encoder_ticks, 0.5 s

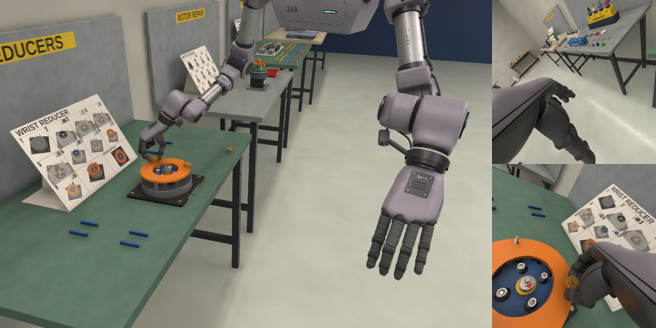R joints -21 21 92 -9 -43 53, 340 -456 98, 0 1 -100, 82 -57 -1, 20, tips 14 28 124, 22 63 125, 5 64 125, -12 43 56, -28 40 51. L joints 22 23 86 23 -72 -2, 593 425 300, 0 0 -100, -100 0 0, 96, tips 15 12 123, 26 -105 124, 5 -106 125, -16 -106 122, -40 -102 103. Torso joints 732. Base. Camera 1125 490 692, -73 -50 -46, -57 82 3
1808,2291,3089,1948,1559,2648,20,14,28,124,22,63,125,5,64,125,-12,43,56,-28,40,51,2302,2309,3029,2314,1231,2030,96,15,12,123,26,-105,124,5,-106,125,-16,-106,122,-40,-102,103,732,0,0,2048

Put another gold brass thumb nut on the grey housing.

1981,2170,2965,1743,1141,3205,5,14,37,122,22,59,124,5,60,124,-12,43,55,-28,40,51,2302,2309,3029,2314,1230,2031,96,15,12,123,26,-105,124,5,-106,125,-16,-106,122,-40,-102,103,732,0,0,2048
